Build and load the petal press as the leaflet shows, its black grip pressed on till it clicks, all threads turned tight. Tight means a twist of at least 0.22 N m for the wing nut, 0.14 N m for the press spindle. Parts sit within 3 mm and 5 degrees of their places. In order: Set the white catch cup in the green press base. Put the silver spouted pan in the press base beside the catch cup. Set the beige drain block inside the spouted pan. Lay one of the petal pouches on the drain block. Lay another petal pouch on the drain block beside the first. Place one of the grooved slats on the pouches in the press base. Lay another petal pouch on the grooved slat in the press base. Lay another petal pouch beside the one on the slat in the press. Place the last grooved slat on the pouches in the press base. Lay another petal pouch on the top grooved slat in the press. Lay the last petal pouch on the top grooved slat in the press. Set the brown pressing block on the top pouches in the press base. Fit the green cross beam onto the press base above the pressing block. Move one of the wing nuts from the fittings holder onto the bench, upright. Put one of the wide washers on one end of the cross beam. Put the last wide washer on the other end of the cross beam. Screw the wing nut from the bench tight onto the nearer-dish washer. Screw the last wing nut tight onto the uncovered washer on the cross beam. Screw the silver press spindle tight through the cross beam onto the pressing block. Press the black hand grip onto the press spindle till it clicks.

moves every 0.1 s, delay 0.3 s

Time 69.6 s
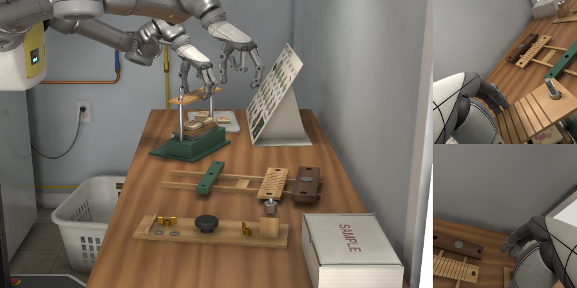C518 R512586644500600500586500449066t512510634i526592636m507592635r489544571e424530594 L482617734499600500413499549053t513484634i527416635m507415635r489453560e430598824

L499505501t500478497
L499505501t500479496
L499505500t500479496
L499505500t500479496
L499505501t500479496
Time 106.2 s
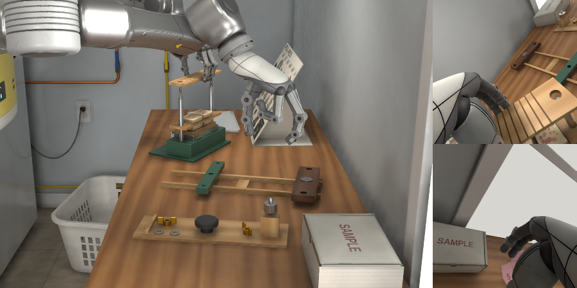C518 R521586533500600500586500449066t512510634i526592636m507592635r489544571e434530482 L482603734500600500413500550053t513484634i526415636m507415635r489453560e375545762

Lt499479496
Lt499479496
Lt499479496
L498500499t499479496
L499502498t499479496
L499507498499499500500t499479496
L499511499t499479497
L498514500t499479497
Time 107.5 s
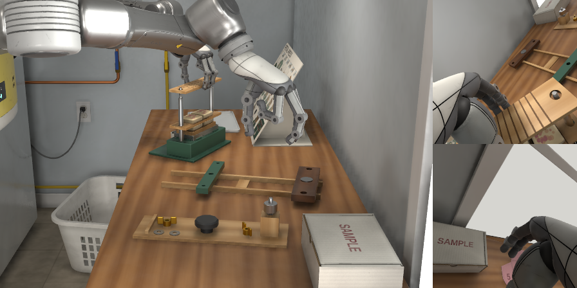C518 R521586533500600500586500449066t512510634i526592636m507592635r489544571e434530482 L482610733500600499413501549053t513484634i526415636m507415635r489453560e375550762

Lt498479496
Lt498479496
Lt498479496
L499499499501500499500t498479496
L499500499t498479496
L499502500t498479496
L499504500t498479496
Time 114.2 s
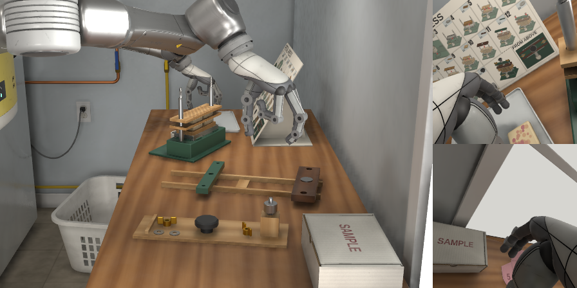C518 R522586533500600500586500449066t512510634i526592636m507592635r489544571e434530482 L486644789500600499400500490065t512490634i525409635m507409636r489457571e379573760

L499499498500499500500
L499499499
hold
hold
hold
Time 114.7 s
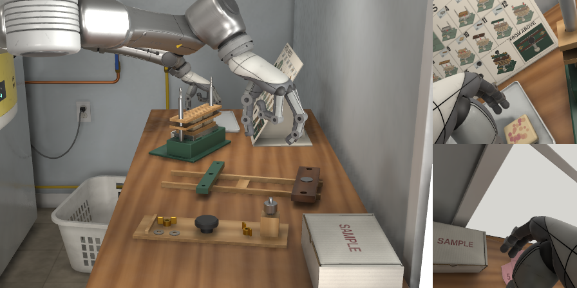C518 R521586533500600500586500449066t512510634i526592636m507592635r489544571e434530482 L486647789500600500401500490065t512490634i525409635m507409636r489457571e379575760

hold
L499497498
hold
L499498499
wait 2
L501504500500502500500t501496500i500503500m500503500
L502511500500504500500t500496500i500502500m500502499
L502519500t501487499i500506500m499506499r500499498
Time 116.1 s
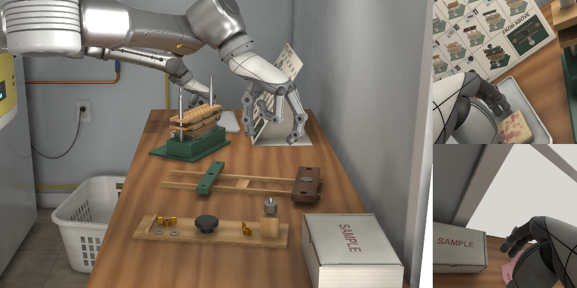C518 R522586533500600500586500449066t512510634i526592636m507592635r489544571e434530482 L487655789499600499400499493052t513482634i525413635m507413635r489457571e382580758

L499499499
hold
Lt500498500i500502500m500501500
Lt501495500i500505500m500505500
hold
Lt501496500i500505500m500505500
Lt500501500i500505500m500505500
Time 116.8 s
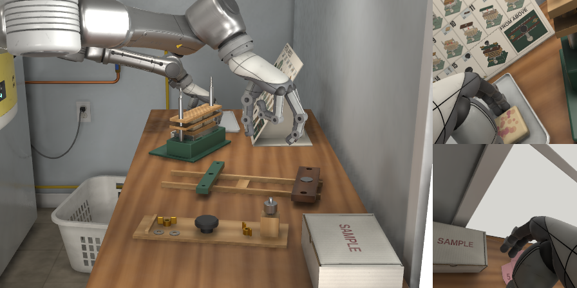C518 R521586533500600500586500449066t512510634i526592636m507592635r489544571e434530482 L487657789500600500400500493055t513484634i525413635m507413635r489456571e382582758

Li500501500m500499500
Lt500496500i500501500m500501500
Lt501490499i500502499m500502499r500500497
L499498499t501487499i500504499m500505499
L499493499t501489499r500500497
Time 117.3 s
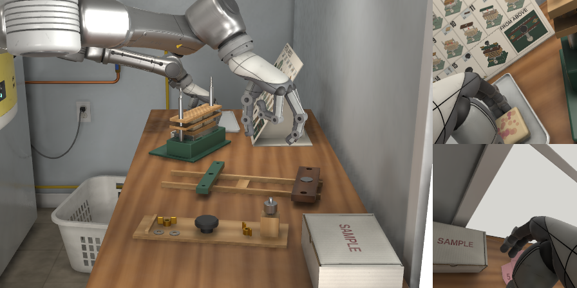C518 R521586533500600500586500449066t512510634i526592636m507592635r489544571e434530482 L487657789500600500400500493049t513483634i525418636m507417635r489456571e382582758

L499486499t501489499i499506500m500506499r500500497
L499474498t500490499m500507499r500500497
L499462496500501500500t500490498i499507499r500500497
L500449490500503500500t501489498i500506499r500499497
L501440484500505500500t501488498r500499497
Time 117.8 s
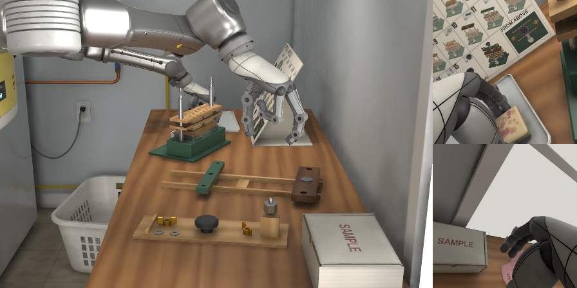C518 R522586533500600500586500449066t512510634i526592636m507592635r489544571e434530482 L487655789500600500400500493046t514480634i526418635m507418635r489456567e382581758

L502438476499508500500t501488498m500505498r500499497e496463505
L503438470499510500500t501488498e498464503
L504441465499511500500t501488498r500499498e502467502
L504443463500511501500t501488498m499505499
L504444461500512501500t501488498r500499499
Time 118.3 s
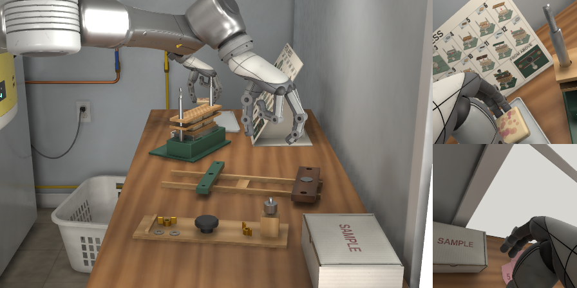C518 R521586533500600500586500449066t512510634i526592636m507592635r489544571e434530482 L488627782501600500400501502045t514480634i526419635m507419635r489455562e377561762

L504443460499513500500t501488498
L501449457499514500500t501489498
L498458455499515500500
L494476456499516500500
L492496460499516500500
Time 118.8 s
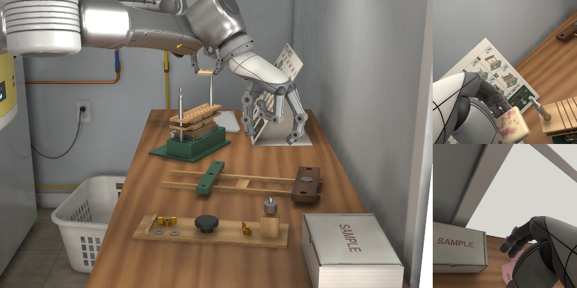C518 R522586533500600500586500449066t512510634i526592636m507592635r489544571e434530482 L490599763500600501403500522045t514480634i526418635m507418635r489454560e378548762

L491521467499514500500
L492540475499511500500
L494555484499506500500
L497559492499503500500t501489498
L498551496t501489498
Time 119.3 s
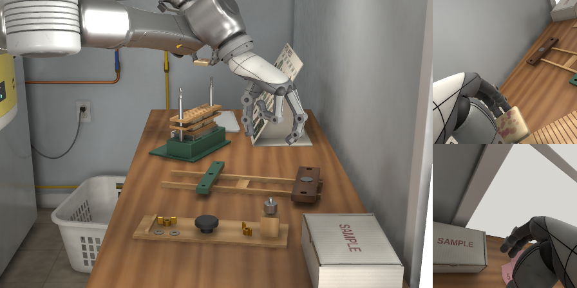C518 R521586533500600500586500449066t512510634i526592636m507592635r489544571e434530482 L487597744500600501411500547046t514480634i526418635m507418635r489454560e378550762

L498536498t501489498
L498519499t501489499
Lt501489499
Lt501489498
Lt501488498
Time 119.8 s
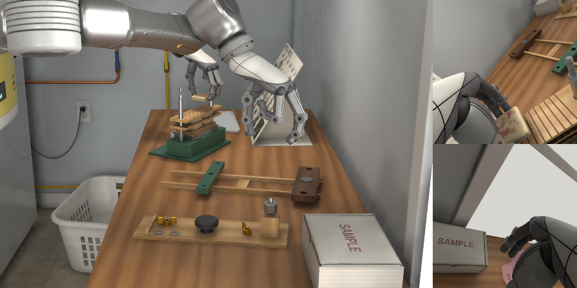C518 R522586533500600500586500449066t512510634i526592636m507592635r489544571e434530482 L487622741500600499414500550046t514480634i526418635m507418635r489454560e379562762

Lt501488498
L499500499t501489498
L499502498500501500500t501489498
L499505498t501489498
L499508498t501489498
L499508499t501489499
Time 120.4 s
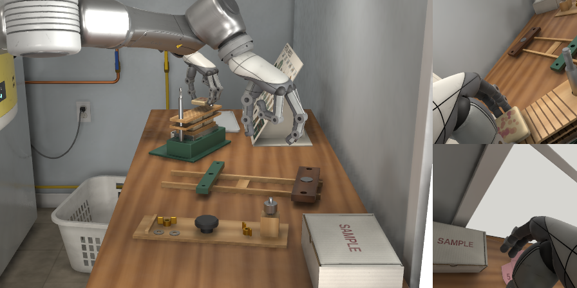C518 R521586533500600500586500449066t512510634i526592636m507592635r489544571e434530482 L487623741500600500414500550045t514480634i526418635m507418635r489454560e379563762

L498506499t501489499
Lt501488498
L499500499t501488498m500505499
Lt501488498
Lt501489498
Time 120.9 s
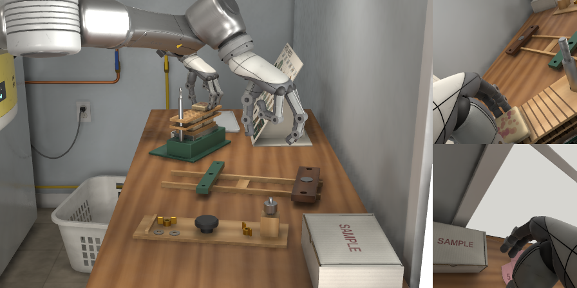C518 R522586533500600500586500449066t512510634i526592636m507592635r489544571e434530482 L487626741500600500414500551046t514480634i526418635m507418635r489454560e379565762

Lt500491499i499504499m500504499
L498498499t500497500i500501500m500501500
L498497499t500501500i500499500m500499500
hold
L499497499i500499500m500499500
L499492499t500501500i500499500m500499500
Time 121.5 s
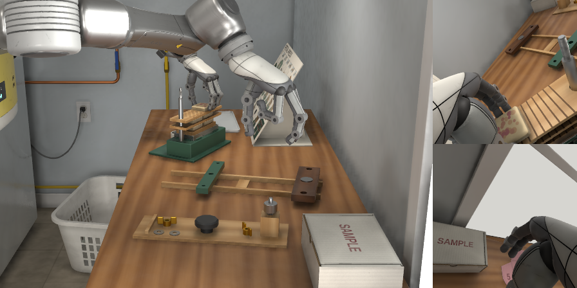C518 R521586533500600500586500449066t512510634i526592636m507592635r489544571e434530482 L487627740500600500414500551047t513481634i526418635m507418635r489454560e379565762

L499485499t500503500i500497500m500497500e503491500
L499474500t499504500i500496500m500496500
L500466502501499500500r500502504
L503461508500498500500r500501506
L508462516500497500500r500501506
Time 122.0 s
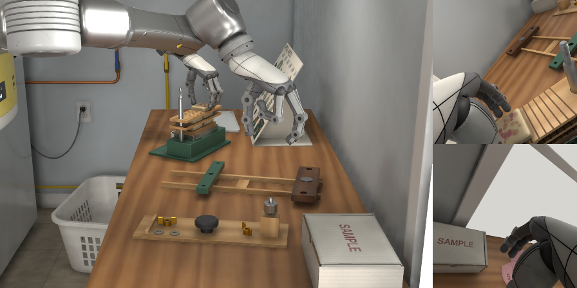C518 R522586533500600500586500449066t512510634i526592636m507592635r489544571e434529482 L487623741500600500414500551052t513484634i526415635m507415635r489454560e379561762

L515476527500495500500r500501506
L518493537500493500500r500501505
L516510547500491500500
L509519555500488500500r500500502
L499527557501485500500
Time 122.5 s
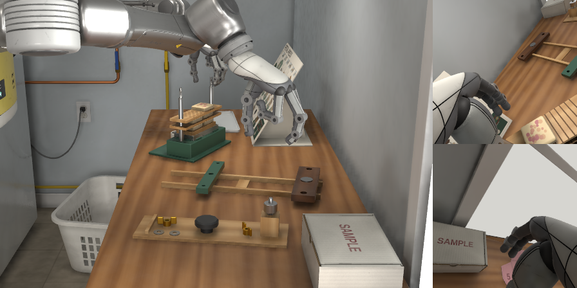C518 R521586533500600500586500449066t512510634i526592636m507592635r489544571e434529482 L491607749500600500411500546057t513486634i526413635m507412635r489456568e383558761

L490530556501484500500
L485531554501484500500
L482531554502483499500
L482533553502483499500
L481534553501483500500e503515498
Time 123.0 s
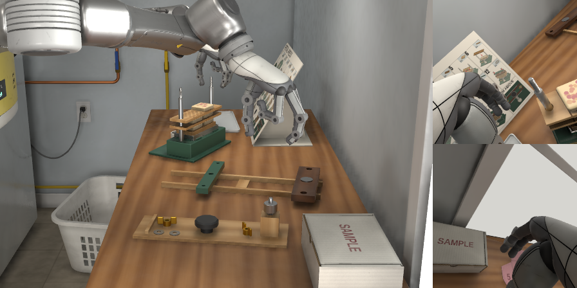C518 R521586533500600500586500449066t512510634i526592636m507592635r489544571e434529482 L493619777500600498403500525057t513486634i526413635m507412635r489456571e385566760

L483536549501485500500
L485537542502487500500
L490534527502491500500
L494528512
L498516502
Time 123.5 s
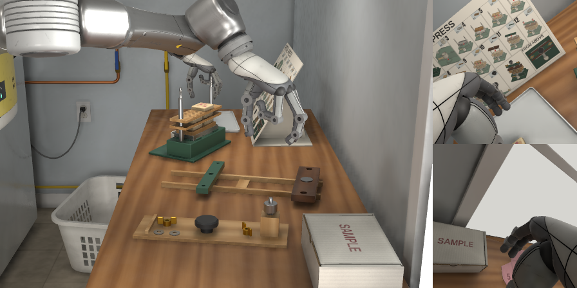C518 R521586533500600500586500449066t512510634i526592636m507592635r489544571e434530482 L485637803500600499400500497057t513486634i526413635m507412635r489456571e386574759

hold
hold
hold
L503505499t500498500i500502500m500502500
L507511500500499500500t500496500
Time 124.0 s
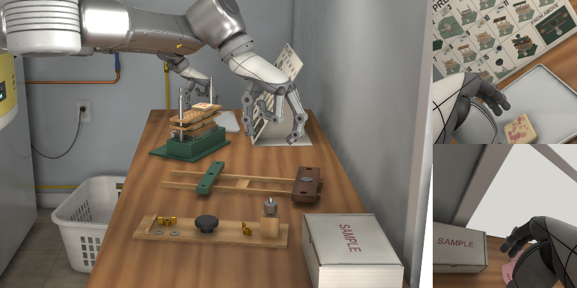C518 R522586533500600500586500449066t512510634i526592636m507592635r489544571e434530482 L483646808500600500400500492057t513486634i526413635m507412635r489456571e388579757

L506519499t501487499i499506500m500506499r500500498
L502521499t500499500i500501500m500501500r500501500
L499518499r500500501
L498511499r500500501
Lt499504500
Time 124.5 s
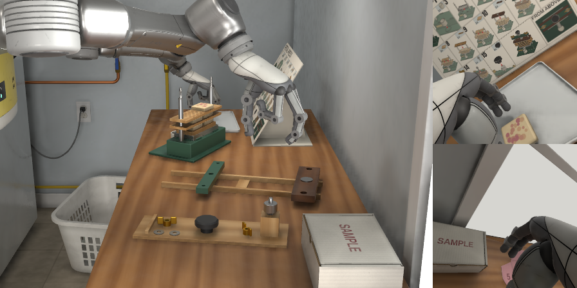C518 R522586533500600500586500449066t512510634i526592636m507592635r489544571e434530482 L485651809500600500400500491049t513481634i525415635m507415635r489456571e393582755

L499504499
hold
Lt500499500
Lt500498500i500502500m500501500
Lt501495500i500505500m500505500
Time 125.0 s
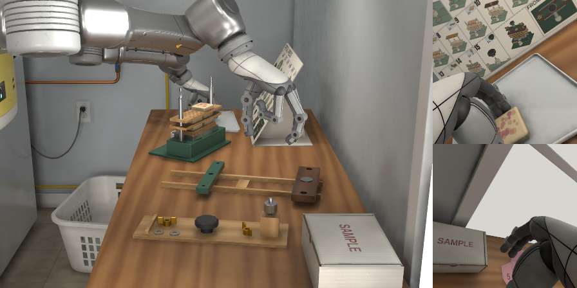C518 R521586533500600500586500449066t512510634i526592636m507592635r489544571e434530482 L486657808500600500400500491052t513484634i526416635m507415635r489456571e395585754

Lt501495500
Lt500500501i500505500m500505500
Lt500497500i500501500m500501500
Lt501492499i499502499m500502499r500500498
Lt501487498i499504499m500503499r500500497
Lt501488498m500505499r500500497
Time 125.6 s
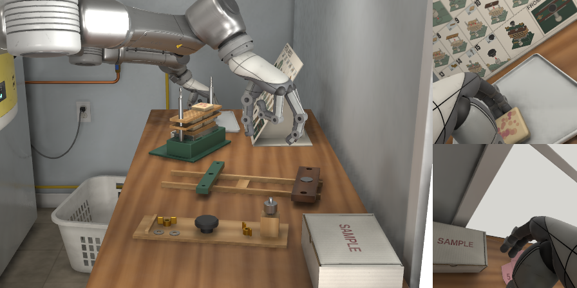C518 R521586533500600500586500449066t512510634i526592636m507592635r489544571e434530482 L486657808500600500400500491047t513483634i526419636m507419635r489456571e395585754

L499498499t501488499i500506500m500506499r500500497
L499493499t501489499r500500497
L499486498t501489498r500500497
L498475497500501500500t501488498i499506499r500499497
L497467494500502500500t501488498r500499497
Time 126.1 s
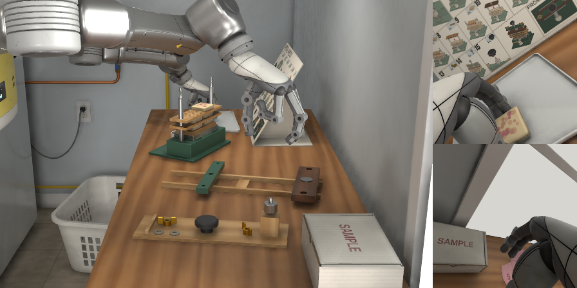C518 R521586533500600500586500449066t512510634i526592636m507592635r489544571e434530482 L485657809500600500400500491046t513480634i526419636m507418635r489456567e395585754

L495462485500504500500t501489499r500499497
L492462473500507500500t501488498r500499497e474472513
L489463461500511500500t501488498
L487464452499514500500t501488498r500499499
L486466447499515500500t500488498r500499499
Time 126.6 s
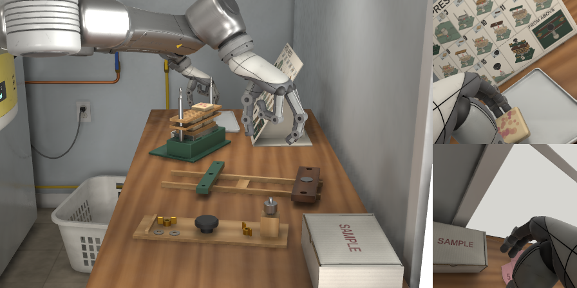C518 R521586533500600500586500449066t512510634i526592636m507592635r489544571e434530482 L484641803500600501400500496045t513481634i526419636m507419635r489455562e385575759

L486466446499515500500t500488498
L486466446499515500500t500488498
L487465446498516500500t500488498e487463500
L487467446498516500500t500488498
L489469446499514500500t500488498
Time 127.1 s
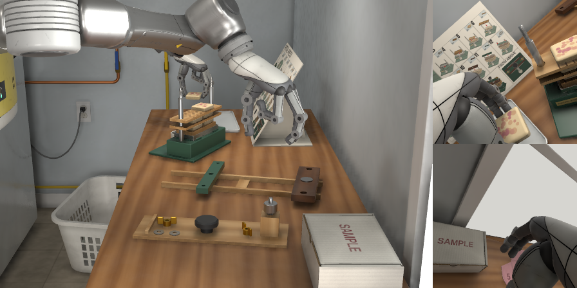C518 R521586533500600500586500449066t512510634i526592636m507592635r489544571e434530482 L478625778500600501402500521045t513480634i526419636m507418635r489454560e370556763

L493478445499512500500t500488498
L498487443499510500500t500488498
L503497441499508500500t500488498
L507503440499506500500t500488498
L508509447499505500500t500488498
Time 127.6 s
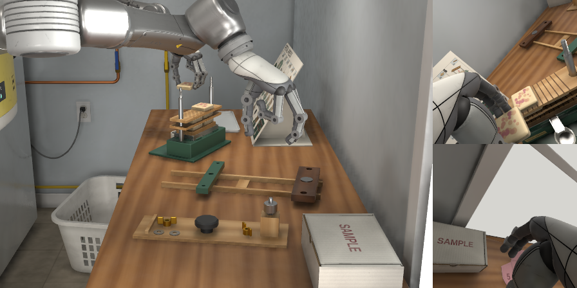C518 R521586533500600500586500449066t512510634i526592636m507592635r489544571e434530482 L474613753500600501409500542045t513480634i526419636m507418635r489454560e367540761

L507514459499504500500t500488498
L504519476t500488498
L500520489499501499500t500488498
L498513497t500488498
Lt500488498
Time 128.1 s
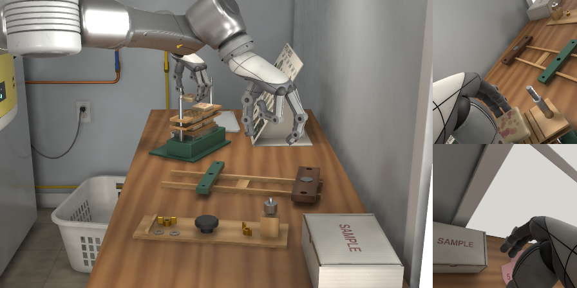C518 R522586533500600500586500449066t512510634i526592636m507592635r489544571e434530482 L478617728499600501413499550045t513480634i526419636m507418635r489454560e373549762

Lt500488498
Lt500488498
Lt500488498
L499500500500499500500t500488498
L499502500500498500500t500488498
L499506499t500488498
L499509499t500488498
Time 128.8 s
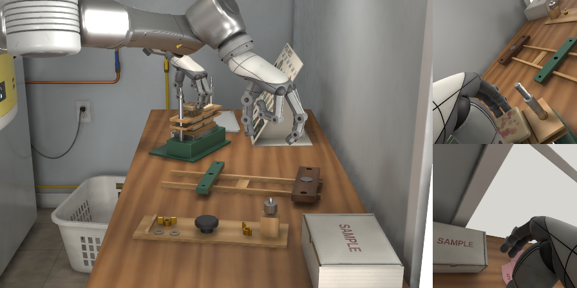C518 R521586533500600500586500449066t512510634i526592636m507592635r489544571e434530482 L478622726500600500414500550045t513480634i526419636m507418635r489454560e373555763

L499508499t500488498
L499505499t500488498
L499502499t500488498
Lt500488498
Lt500488498m499506499
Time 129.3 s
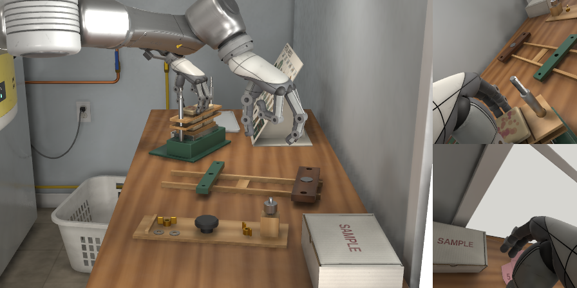C518 R522586533500600500586500449066t512510634i526592636m507592635r489544571e434530482 L478626726500600500413500549045t513480634i526419636m507418635r489454560e374558763

Lt500488498
Lt500491499i500504499m500504499
Lt500497500i500501500m500501500
Lt500501500i500499500m501500500
L498498499m500499500
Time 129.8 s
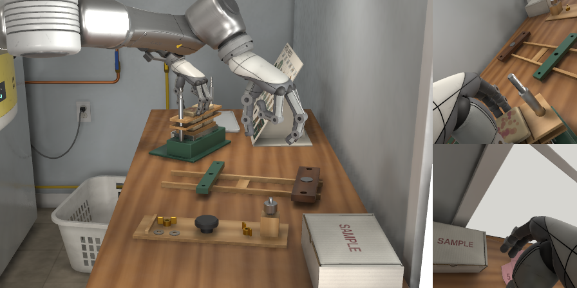C518 R521586533500600500586500449066t512510634i526592636m507592635r489544571e434530482 L478627726500600500413500549046t513481634i526419636m507418636r489454560e374559763

L498497499i500499500
L499492499t500501500i500499500m500499500
L500486499t500503500i500497500m500497500
L503481496500499500500t499506500i500493500m500494500r500501503
L508479490500498500500t499507500i500492500m500492500r500501506
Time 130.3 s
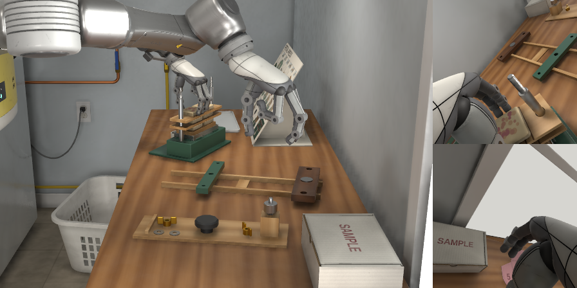C518 R521586533500600500586500449066t512510634i526592636m507592635r489544571e434530482 L478626726500600500413500549049t513482634i526417636m507417636r489454560e374558763

L520484477500497500500r500501506
L533492465500496500500r500501506
L541499457500496500500r500501505
L543502455501495500500r500501504
L542504455501495499500
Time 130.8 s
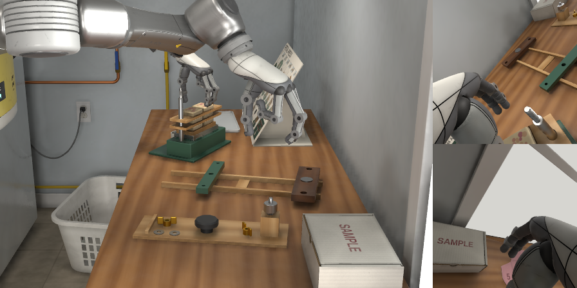C518 R521586533500600500586500449066t512510634i526592636m507592635r489544571e434530482 L486618718500600500411500545065t512490634i526409636m507408636r489455567e382563761

L541505455500495499500
L541507455500495499500
L541508456500495499500
L541508456500495499500
L541509456500495499500
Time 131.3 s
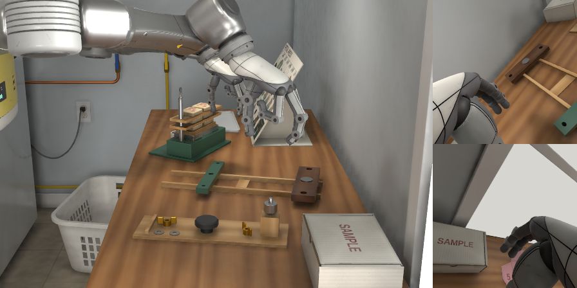C518 R522586533500600500586500449066t512510634i526592636m507592635r489544571e434530482 L506620698499600500408499538066t512490634i526409636m507408636r489456571e404579752

L541510456500495499500
L541511457500495499500
L541512457500495498500
L540513457501495498500
L539515457501496499500
